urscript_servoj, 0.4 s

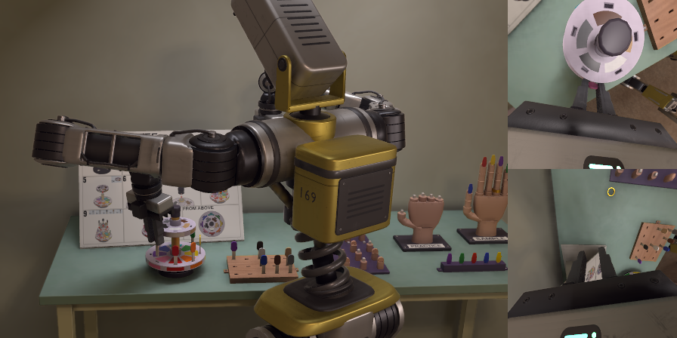R joints 80 46 -70 87 -98 103 141, 500 -260 232, 0 0 -100, -98 20 0, 24. L joints 94 45 -114 111 87 -60 -9, 408 147 108, 5 -16 -99, -97 -26 0, 16. Torso joints 435. Base. Camera -931 851 774, 76 -57 -31, -59 -81 3
servoj([1.4028, 0.7961, -1.2145, 1.5173, -1.7051, 1.8010, 2.4574]) # right
rq_move(200) # right
servoj([1.6487, 0.7865, -1.9926, 1.9451, 1.5124, -1.0403, -0.1598]) # left
rq_move(218) # left
set_torso([0.435])
set_base([0.000, 0.000, 0.0000])

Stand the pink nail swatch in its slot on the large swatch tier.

servoj([1.6281, 0.7790, -1.9988, 1.9367, 1.4879, -1.0230, -0.1500]) # left
rq_move(223) # left
